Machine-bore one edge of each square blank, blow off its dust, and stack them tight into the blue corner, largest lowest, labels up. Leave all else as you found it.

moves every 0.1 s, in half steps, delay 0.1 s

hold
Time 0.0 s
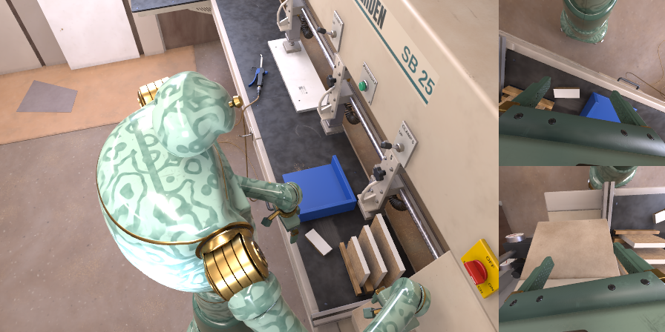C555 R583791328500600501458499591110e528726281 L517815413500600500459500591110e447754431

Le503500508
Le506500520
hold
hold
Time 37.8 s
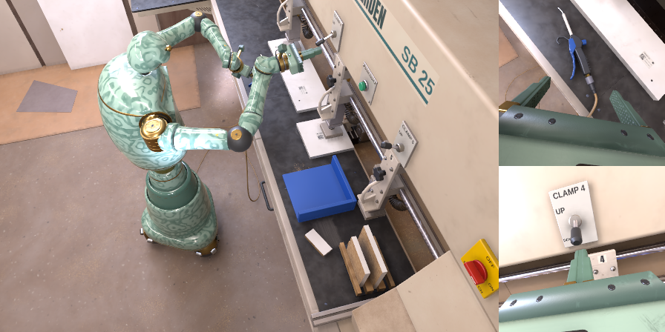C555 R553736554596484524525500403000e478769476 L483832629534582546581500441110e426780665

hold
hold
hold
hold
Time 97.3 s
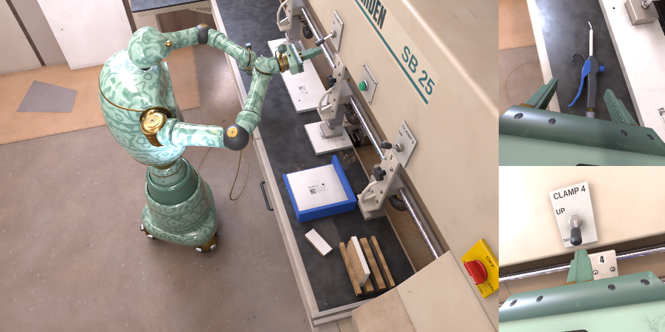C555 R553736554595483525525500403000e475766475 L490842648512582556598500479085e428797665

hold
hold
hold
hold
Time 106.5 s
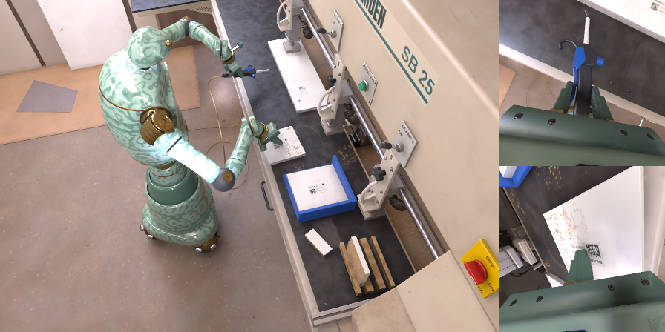C555 R519858542562577516425564482000e459818465 L472838638535591520539505408033e406799681

R433504483 L461480468489556509500
R419500480500500500510 L461480468489556509500e466500514
R439482482501498497509 L463482467488554507500
R469468484502496496525 L467484466488554507500
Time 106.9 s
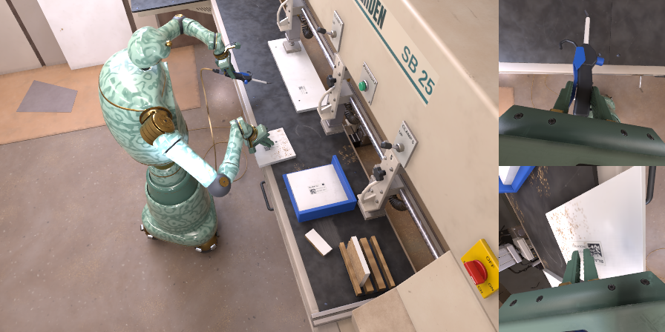C555 R505857538563576517427565481008e454819458 L463834631532595495494497400033e397797685

R487460482506490487500 L470486467487552506500
R485464476508486479539 L470486467485552507500
R480468472509484473500 L468486468484552505500
R479466471511482472525 L470486467483552503500
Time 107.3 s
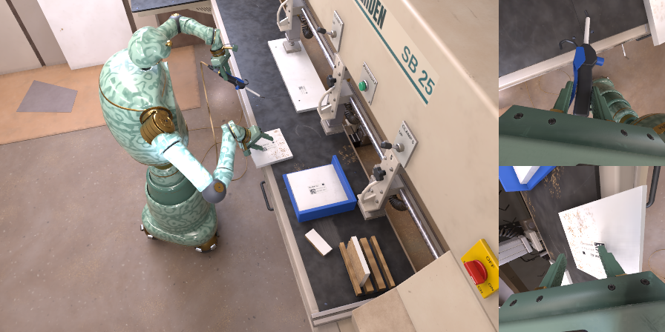C555 R502849534571566526438575479058e449815448 L456831624522594475457486411033e393797687

R480466472511482472500 L470488467482550502500
R481470474509484473500 L474488469482546502500
R488480484506488482500 L483490480489528502500
L493496493496512500500
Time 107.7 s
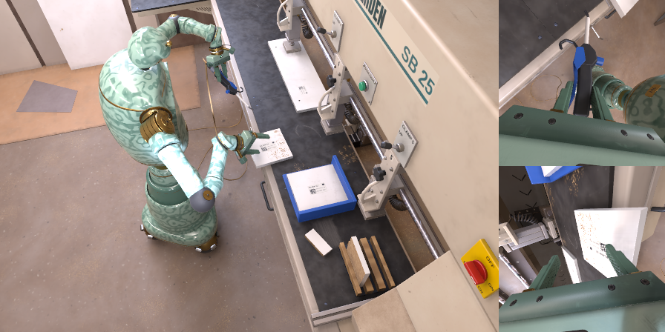C555 R498843529577551538454586478084e441809437 L451829618511591459433477430033e392798686

L500498500
hold
hold
hold
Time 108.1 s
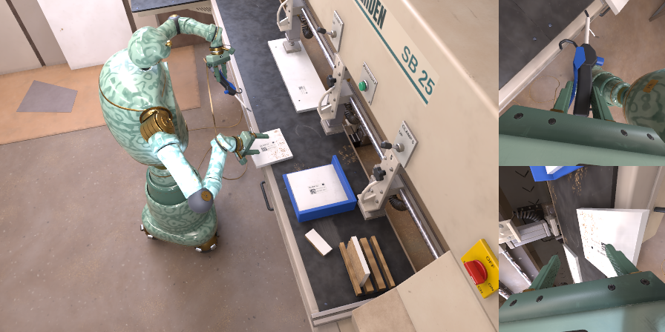C555 R498843529577550539455586478084e441808437 L451829618511590459432476431033e392798686

hold
L489494486491518501500
L479490471484534501500
L492492449488528500500
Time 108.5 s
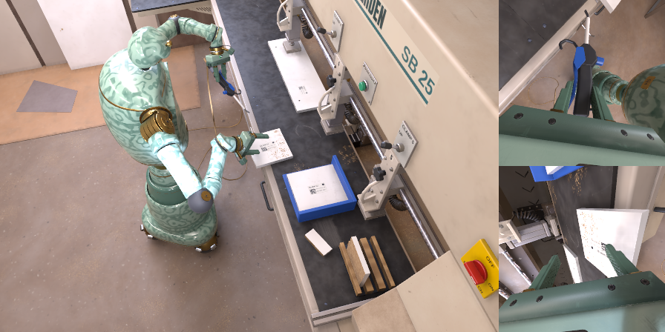C555 R498843529577550539455586478084e441808437 L450828616507589454426473438033e392799686

L511496434
L522498425
L522498425
L522498425
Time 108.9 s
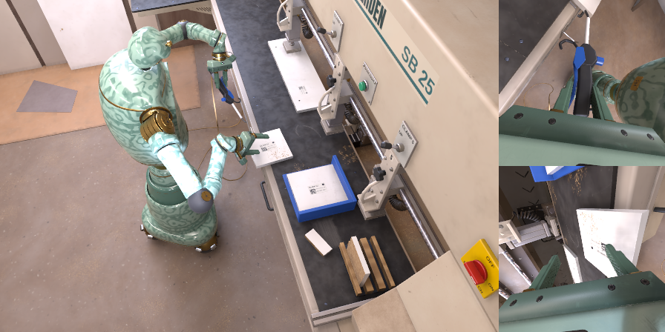C555 R498843529577550539454586478084e441809437 L453828600502588452421472445033e406804679

L526496429
L540496444
L552498463
L563500491
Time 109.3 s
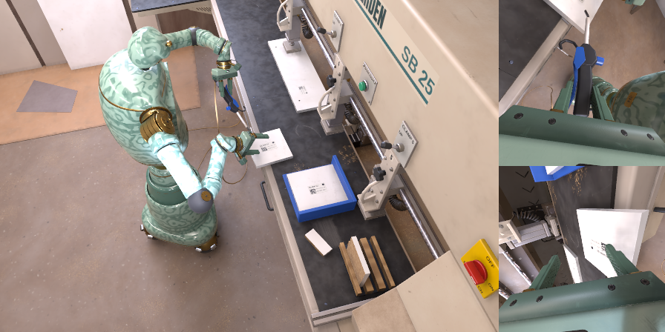C555 R498843529577550539455586478084e441809437 L459828589502588452421472445033e417805672

L564498519
L541498547
L513498565
L488498576
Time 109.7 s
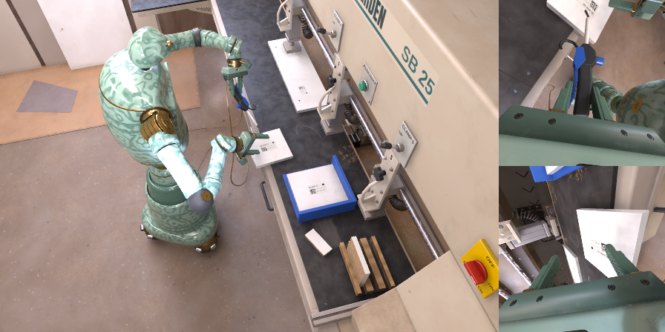C555 R499843529577550539454586478084e441809437 L469828594502587451421471445033e421805669

L477498576
L474498575
L475498573
L475498573
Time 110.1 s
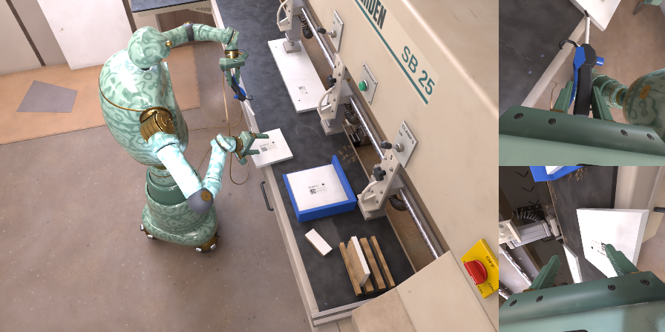C555 R498843529577550539455586478084e441808437 L465828612503587451421472445033e407802679

L477500569
L485498545
L493498516
hold
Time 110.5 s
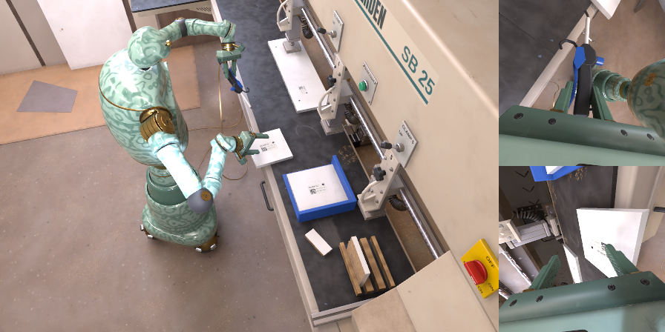C555 R498843529577550539455586478084e441808437 L461828621503587451421472445033e400800683

hold
hold
hold
hold
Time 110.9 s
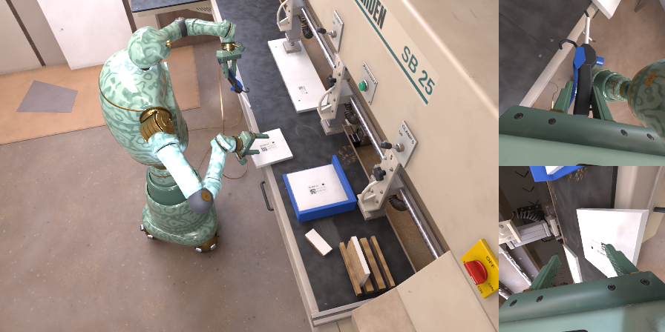C555 R498843529577550539455586478084e441808437 L462828621503587451421472445033e400800683

R481498500505504485497 L511500510509482499500
R459498502511508472500 L520504521518462498500
R439508500512510467486 L523504526521452496500
R432522500512510467481 L524502527521452496500
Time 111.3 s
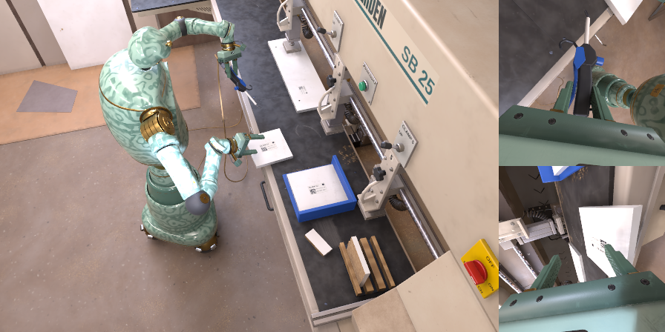C555 R493843529584539538465592484068e437812437 L464829624511591460432477430033e399799684

R440546502511510465500e452562518 L527502528518452496500
R453564504513510464500 L527506528517450494500
R467574507515508464500 L528506530516450492500
R480570510516506469491 L528506530516450492500
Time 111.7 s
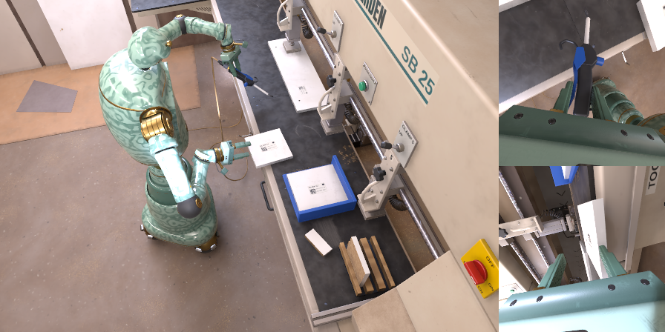C555 R482856530594510533491599496062e425828442 L471830631527594482466492406033e400797684

R512544516512502481500 L532506529515448490500
R545514519505500492479 L535508530514448489500
R562500520 L536512532513448490500
R556498517e533500519 L536516532513448490500
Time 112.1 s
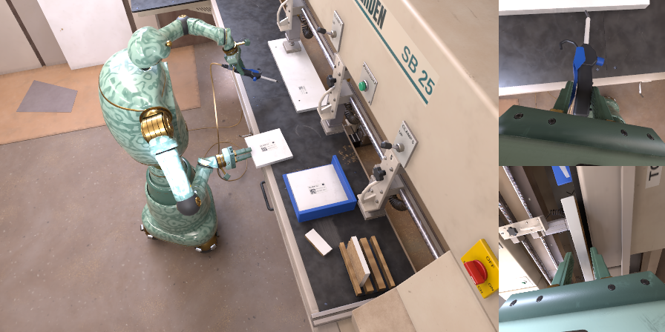C555 R487861533595500532500600501032e425834448 L477832636536593501498502400033e403797683

R532498510 L537518529513448487500
R511500503498500501468 L536520527512448485500
L535522525512446485500
L532522525511448488500
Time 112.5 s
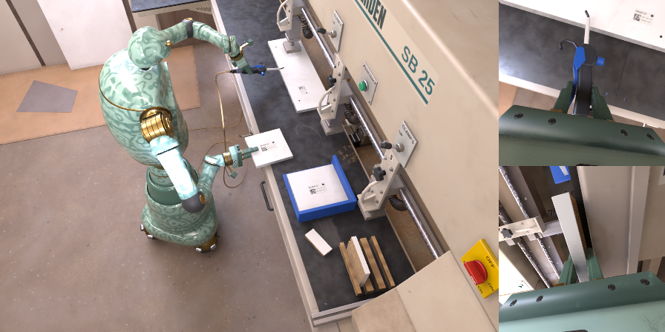C555 R493862535595500532499600501017e429834451 L485836643539589524536509407033e410799679

R500496500 L520514513507468493500
hold
hold
L497498499
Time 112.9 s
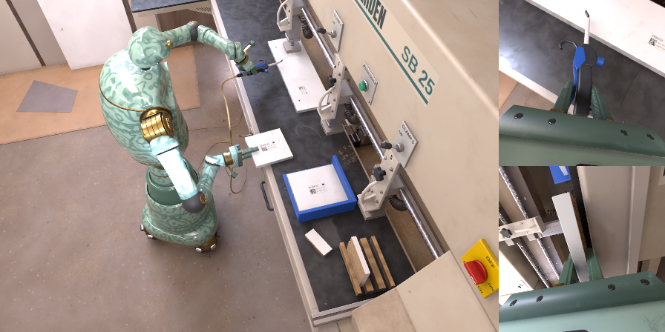C555 R493862535595501532499600500018e429834451 L489839645537586535554511416033e415800675

hold
R500492496 L501502502501494497500
R502468485 L511512507505474492500
R506448468498500497500 L520524513510456489500
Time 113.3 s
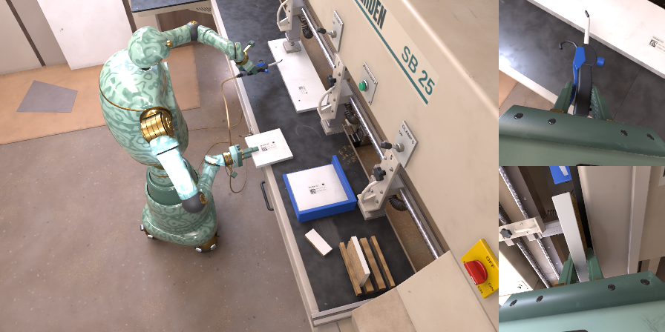C555 R493859534595502532498600500018e429832449 L490840646537585539560510421033e417801674

R522452441496502493500 L525528513510448486500
R537464416495504492500 L521528511509446485500
R544472404496504493500 L517526508509444485500
R543474402e501430450 L513524506512444485500
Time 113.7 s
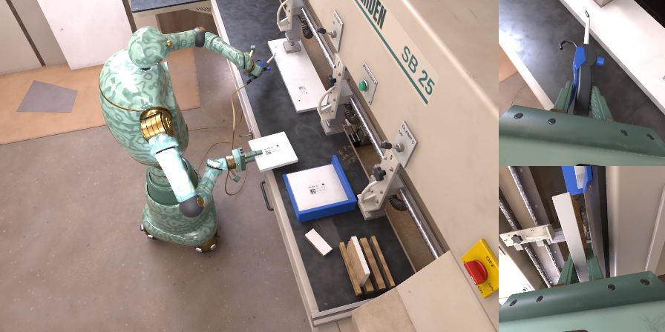C555 R499852518595500531501600497018e429821438 L495847649525578557587508451033e425804664

R543480402499504498500e501430457 L509522504512446485500
R543482402501504497500 L507522503510450486500
R543482402502504499500 L504528502509460487500
R541484404502504499500 L501536502506474491500
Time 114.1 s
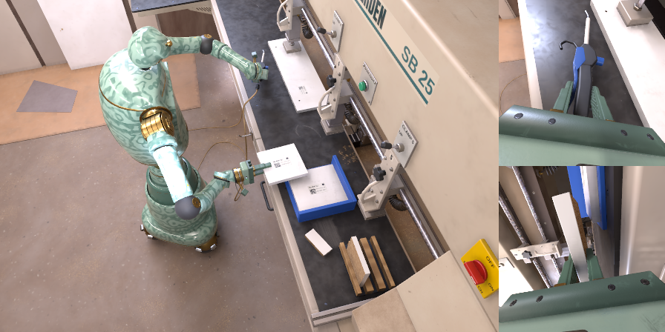C555 R508849500596500529501600496018e429809431 L497851649510572568598502483033e431806656

R542486401504506500500 L500544500502488496500
R542488401 L500542500
R542488401504506500500 L500526500
R538490410504506500500
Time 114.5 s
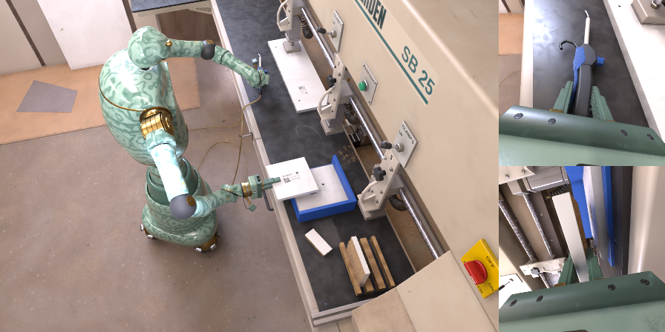C555 R517847480596501527499600499018e427799426 L497860650506571570600500491033e433810650

R521492447
R507496481502502499500
hold
hold
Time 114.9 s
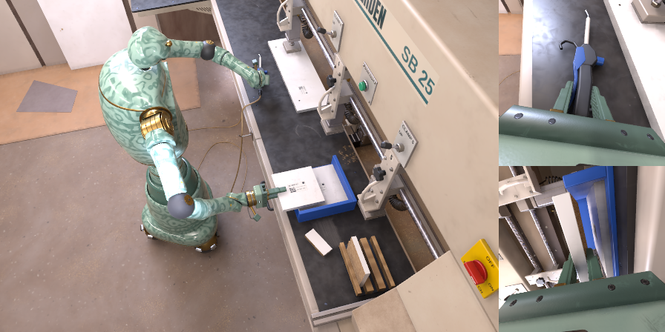C555 R521846470597501524498600501018e426795425 L497860649506571570600500491033e433810650

hold
hold
R499496503
hold
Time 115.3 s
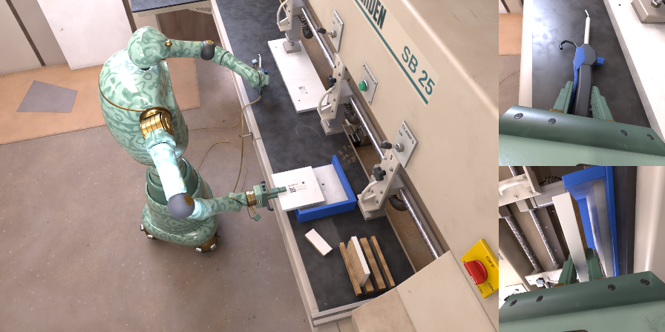C555 R521846470597501524498600501018e426795425 L497860649506571570600500491033e433810650

hold
hold
hold
hold
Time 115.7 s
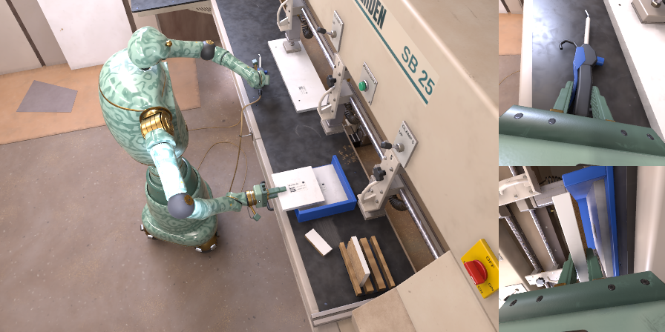C555 R521846470597501524498600501018e426795425 L497860649506571570600500491033e433810650

hold
hold
hold
hold
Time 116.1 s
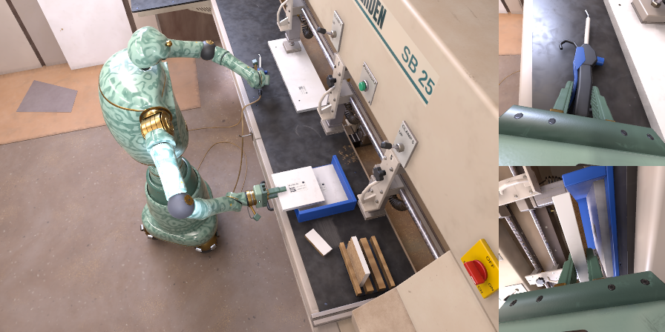C555 R521846470597501524498600501018e426795425 L497860649506571570600500491033e433810650

R522516501 L498502501500498500540
R541534498499502498500 L498504501500498500540
R542540495 L498502501500500500540
R527532495 L499496498499500498512
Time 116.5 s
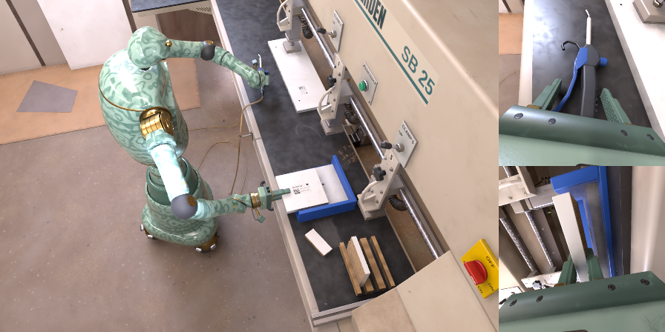C555 R527852470597501524498600500018e429802428 L497861650506571571600500491083e433810650

R512518497 L497470495
R502506499502500499510 L495448492
L489436483494506501500
L481444477486512504500e497458537
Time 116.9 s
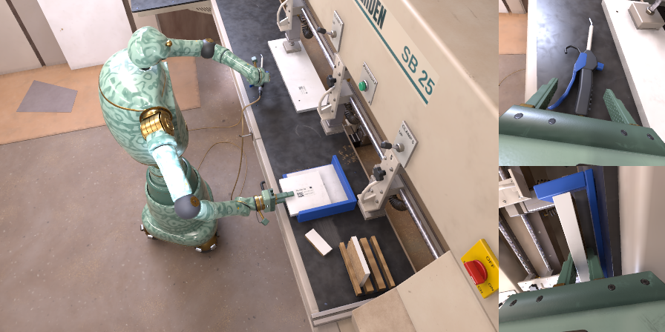C555 R529855469597501524499600501028e430804429 L496854648507571570600500491085e433809651

L484462482488510503500e497462530
Le500480512
hold
hold
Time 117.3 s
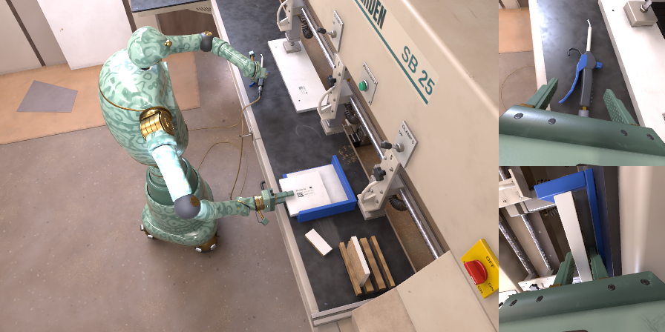C555 R529855469597501524499600501028e430804429 L494848645510576565599500485085e433802656

hold
hold
hold
hold
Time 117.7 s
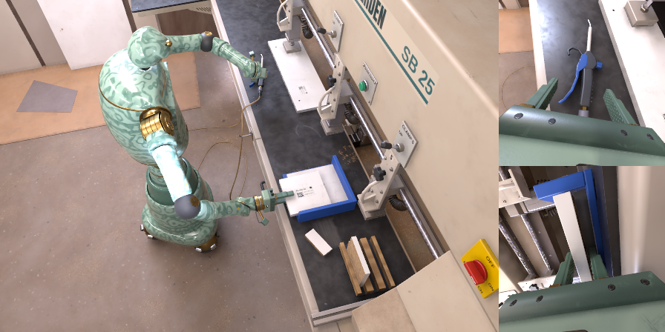C555 R529855469597501524499600501028e430804429 L494848645509576565599500485085e433802656

R501498497
hold
hold
hold
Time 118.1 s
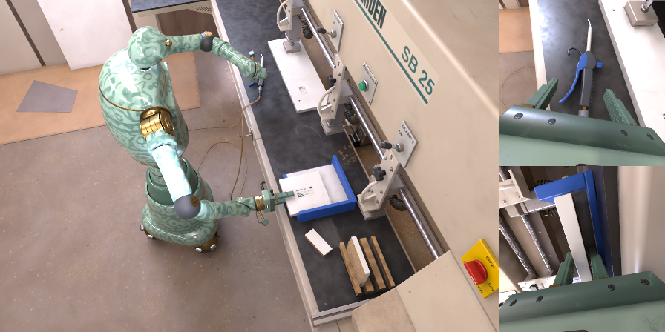C555 R529855469597501524499600501028e430804429 L494848645509576565599500485085e433802656

hold
R462498493 L485476483489510502500e495472522
R430498490496500500510 L474458469480516503500e488454538
R434496496475502506500 L476462477484512501500
R463498509453502511515 L487486491
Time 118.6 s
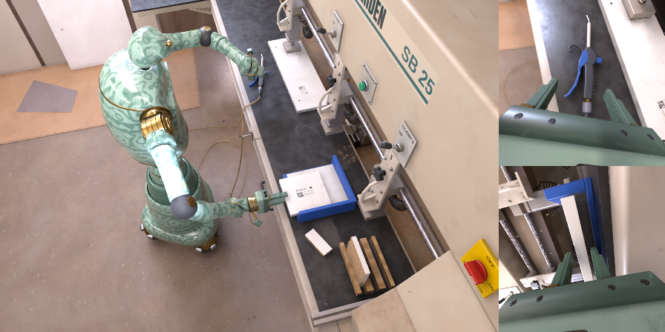C555 R519854468597504523497600494038e426799426 L490842641514581557597499478085e432796661

R483502518443504514500 L500498500
R487502520441504515509 L501500502499500503500
R484498520440502517500
R481496519440502517510
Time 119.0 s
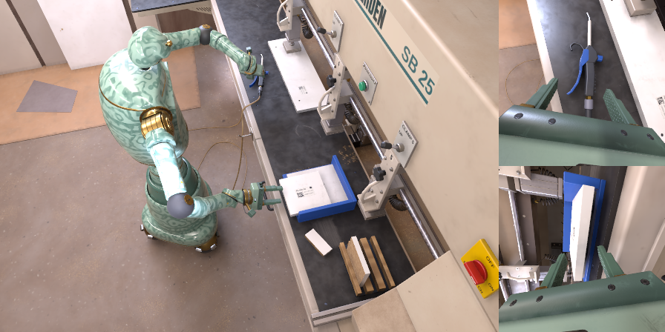C555 R516855472596523515486588454057e426793424 L490842641513582556597500477085e431796661

R483496518440502517500 L500498500
R485496517439504515510
R485496517439504515500
R482496516440504517509e521516511
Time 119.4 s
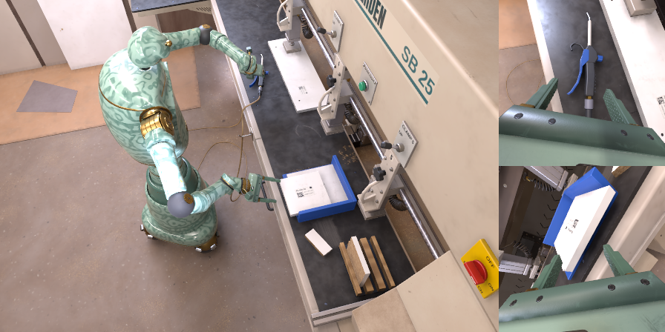C555 R513854475593536502477562425077e427792424 L490842641513582556597500477085e432796661

R482494516441502515500
R483494515441502515510
R482494516440504517500
R483492515444504516500
